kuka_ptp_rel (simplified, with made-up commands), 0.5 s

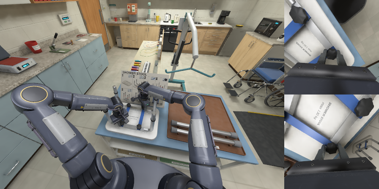R joints -10 76 46 62 116 -78 -68, 538 88 72, 0 0 -100, 78 62 0, 40. L joints 42 36 50 123 118 -55 -83, 371 223 73, 0 0 -100, -73 69 0, 31. Torso joints 512. Base. Camera 53 15 727, 69 12 -71, 18 -98 0

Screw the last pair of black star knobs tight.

R: PTP_REL {A1 1.64, A2 1.79, A3 4.55, A4 0.21, A5 -4.40, A6 -2.15, A7 -47.22}
R: GRIP(0.3)
L: PTP_REL {A1 4.84, A2 4.55, A3 7.31, A4 -0.03, A5 -4.39, A6 -5.40, A7 -45.65}
L: GRIP(40.6)
